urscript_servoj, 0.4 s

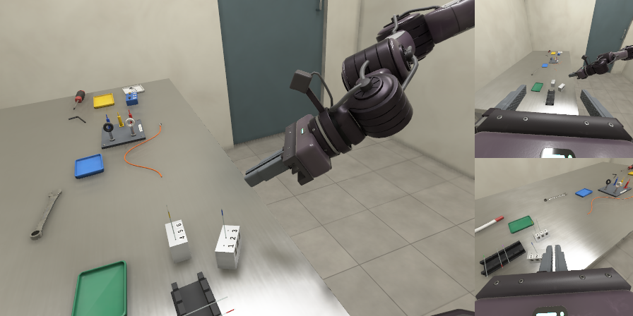R joints 62 9 -82 93 -30 -74 -74, 569 126 122, 83 14 -55, 17 -99 0, 5. L joints 92 129 -86 106 -38 63 -125, 356 494 322, 71 -66 -24, -69 -71 -11, 110. Torso joints 690. Camera 430 529 397, 33 -81 -49, -94 -33 -9
servoj([1.0811, 0.1573, -1.4236, 1.6149, -0.5220, -1.3002, -1.2867]) # right
rq_move(244) # right
servoj([1.6115, 2.2580, -1.5020, 1.8421, -0.6568, 1.0999, -2.1856]) # left
rq_move(0) # left
set_torso([0.690])

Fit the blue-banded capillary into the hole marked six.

servoj([1.0960, 0.0612, -1.4464, 1.5149, -0.5019, -1.2970, -1.2860]) # right
rq_move(238) # right
servoj([1.6111, 2.2572, -1.5025, 1.8405, -0.6566, 1.1008, -2.1862]) # left
